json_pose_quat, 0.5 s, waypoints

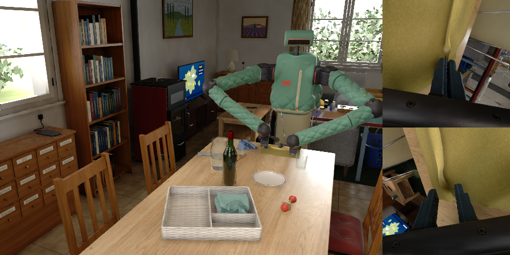R 544 -88 35, -69 -3 -72, 72 3 -69, 26. L 524 98 20, -82 -4 -57, -57 -2 82, 2. Base. Camera 2655 321 811, -87 -40 -30, -42 91 0
{"right": {"position": [0.544, -0.088, 0.035], "rotation": [0.256, -0.642, -0.671, 0.269], "gripper": 0.026}, "left": {"position": [0.524, 0.098, 0.020], "rotation": [0.336, 0.642, -0.612, -0.317], "gripper": 0.002}, "base": [0.000, 0.000, 0.000]}

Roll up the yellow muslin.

{"right": {"position": [0.538, -0.088, 0.046], "rotation": [0.166, -0.670, -0.702, 0.175], "gripper": 0.032}, "left": {"gripper": 0.000}}
